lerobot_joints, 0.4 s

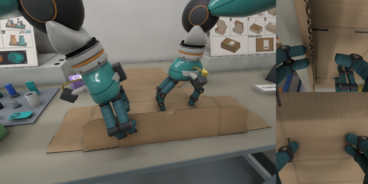R joints 90 44 -95 87 91 -64 -37, 493 -124 18, 1 2 -100, -14 99 2, 83, tips 0 -51 145, 12 49 146, -12 49 146. L joints 80 49 -83 112 75 -54 -89, 398 22 45, 7 -37 -93, 99 14 2, 42, tips 0 29 129, 12 -32 132, -12 -28 130. Torso joints 479. Base. Head 0 33. Camera 196 0 253, 84 0 -55, 0 -100 0
{"right_j1.pos": 89.7, "right_j2.pos": 44.3, "right_j3.pos": -94.8, "right_j4.pos": 86.9, "right_j5.pos": 90.6, "right_j6.pos": -64.1, "right_j7.pos": -37.1, "right_grip.pos": 66, "right_thumb_x.pos": 0.0, "right_thumb_y.pos": -51.3, "right_thumb_z.pos": 145.2, "right_index_x.pos": 11.5, "right_index_y.pos": 48.6, "right_index_z.pos": 145.7, "right_middle_x.pos": -11.5, "right_middle_y.pos": 49.1, "right_middle_z.pos": 146.0, "left_j1.pos": 80.3, "left_j2.pos": 48.7, "left_j3.pos": -83.4, "left_j4.pos": 112.4, "left_j5.pos": 75.2, "left_j6.pos": -54.3, "left_j7.pos": -89.4, "left_grip.pos": 33, "left_thumb_x.pos": 0.0, "left_thumb_y.pos": 28.8, "left_thumb_z.pos": 129.4, "left_index_x.pos": 11.5, "left_index_y.pos": -31.8, "left_index_z.pos": 131.6, "left_middle_x.pos": -11.5, "left_middle_y.pos": -28.0, "left_middle_z.pos": 130.1, "t1.pos": 478.7, "forward.pos": 0.0, "left.pos": 0.0, "turn_left.pos": 0.0, "pan.pos": 0.0, "tilt.pos": 33.2}

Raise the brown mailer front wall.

{"right_j1.pos": 89.4, "right_j2.pos": 43.1, "right_j3.pos": -95.7, "right_j4.pos": 86.1, "right_j5.pos": 89.8, "right_j6.pos": -64.3, "right_j7.pos": -37.3, "right_grip.pos": 54, "right_thumb_x.pos": 0.0, "right_thumb_y.pos": -46.3, "right_thumb_z.pos": 145.2, "right_index_x.pos": 11.5, "right_index_y.pos": 46.7, "right_index_z.pos": 146.6, "right_middle_x.pos": -11.5, "right_middle_y.pos": 47.1, "right_middle_z.pos": 147.0, "left_j1.pos": 79.7, "left_j2.pos": 47.4, "left_j3.pos": -82.9, "left_j4.pos": 105.3, "left_j5.pos": 79.2, "left_j6.pos": -52.9, "left_j7.pos": -96.3, "left_grip.pos": 21, "left_thumb_x.pos": 0.0, "left_thumb_y.pos": 28.6, "left_thumb_z.pos": 129.7, "left_index_x.pos": 11.5, "left_index_y.pos": -24.3, "left_index_z.pos": 129.3, "left_middle_x.pos": -11.5, "left_middle_y.pos": -25.6, "left_middle_z.pos": 130.0, "t1.pos": 477.7, "forward.pos": -0.1, "left.pos": -0.1, "turn_left.pos": 0.0, "pan.pos": 0.0, "tilt.pos": 33.1}
